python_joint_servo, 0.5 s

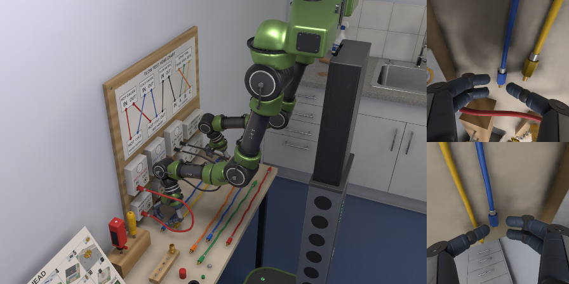R joints -5 6 72 -10 -106 12, 472 -246 882, 24 -26 -94, 97 0 24, 24, tips 0 -21 130, 12 20 130, -12 20 130. L joints -3 7 72 -11 -105 9, 475 258 883, 24 26 -94, -97 1 -24, 24, tips 0 21 129, 12 -20 131, -12 -20 130. Torso joints 841. Base. Camera -260 1354 2106, 36 -76 -54, -91 -42 -1
right.servo_j([-0.084, 0.112, 1.259, -0.173, -1.847, 0.201])
right.gripper.move(0.024)
right.move_thumb(0.000, -0.021, 0.130)
right.move_index(0.012, 0.020, 0.130)
right.move_middle(-0.012, 0.020, 0.130)
left.servo_j([-0.053, 0.118, 1.252, -0.187, -1.840, 0.163])
left.gripper.move(0.024)
left.move_thumb(0.000, 0.021, 0.129)
left.move_index(0.012, -0.020, 0.131)
left.move_middle(-0.012, -0.020, 0.130)
torso.move(0.841)
base.move(0.000, 0.000, 0.000)

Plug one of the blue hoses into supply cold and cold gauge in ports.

right.servo_j([-0.079, 0.191, 1.059, -0.164, -1.795, 0.202])
right.move_thumb(0.000, -0.021, 0.129)
right.move_index(0.012, 0.021, 0.130)
left.servo_j([-0.048, 0.203, 1.045, -0.176, -1.791, 0.179])
left.move_middle(-0.012, -0.021, 0.130)
